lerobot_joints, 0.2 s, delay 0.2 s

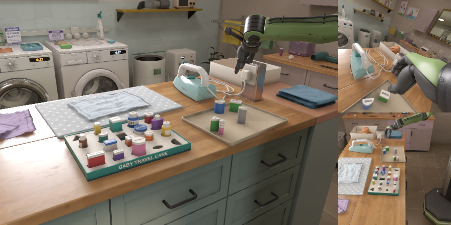R joints 1 49 84 -80 105, 425 -615 194, 23 -21 -95, -16 -97 18, 37, tips 15 21 124, 24 73 125, 6 72 125, -10 40 66. Torso joints 928. Base. Camera 384 521 467, 24 -89 -39, -96 -27 2
{"j1.pos": 0.9, "j2.pos": 49.2, "j3.pos": 84.4, "j4.pos": -80.0, "j5.pos": 104.7, "grip.pos": 38, "thumb_x.pos": 15.1, "thumb_y.pos": 20.8, "thumb_z.pos": 124.3, "index_x.pos": 24.0, "index_y.pos": 72.5, "index_z.pos": 125.5, "middle_x.pos": 6.5, "middle_y.pos": 72.4, "middle_z.pos": 125.0, "ring_x.pos": -9.8, "ring_y.pos": 40.3, "ring_z.pos": 65.9, "t1.pos": 928.1, "forward.pos": 0.0, "left.pos": 0.0, "turn_left.pos": 0.0}

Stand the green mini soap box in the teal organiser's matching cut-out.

{"j1.pos": 1.3, "j2.pos": 44.7, "j3.pos": 67.9, "j4.pos": -61.2, "j5.pos": 107.6, "grip.pos": 38, "thumb_x.pos": 15.3, "thumb_y.pos": 21.2, "thumb_z.pos": 124.3, "index_x.pos": 24.0, "index_y.pos": 72.6, "index_z.pos": 125.4, "middle_x.pos": 6.4, "middle_y.pos": 72.4, "middle_z.pos": 124.9, "ring_x.pos": -9.8, "ring_y.pos": 39.8, "ring_z.pos": 66.2, "t1.pos": 928.1, "forward.pos": 0.1, "left.pos": 0.0, "turn_left.pos": 0.0}
